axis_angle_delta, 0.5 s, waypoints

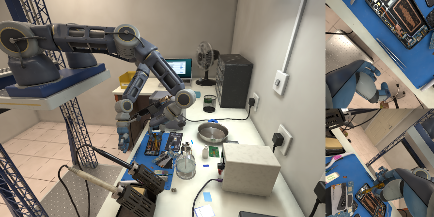R 649 -100 99, -11 -3 -99, -98 -14 11, 0, tips 14 34 103, 20 50 105, 4 45 103, -9 32 49. L 487 -124 23, 15 -94 -31, 10 -30 95, 13, tips 14 -21 91, 14 -58 91, 6 -36 62, -9 -34 55. Camera 813 -630 516, -21 87 -45, 98 20 -6

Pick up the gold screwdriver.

right position: -0.2 0.2 0.0; rotation: -0.01 0.01 1.00 21.8; gripper: 0.0; thumb: -0.1 0.9 -0.3; index: -0.1 -0.7 -0.2; middle: 0.0 -0.4 -0.1; ring: 0.0 0.0 0.0
left position: 0.0 0.0 0.0; gripper: 1.4; thumb: 0.0 0.0 0.0; index: 0.0 0.0 0.0; middle: -0.1 -0.1 -0.1; ring: 0.0 0.0 0.0
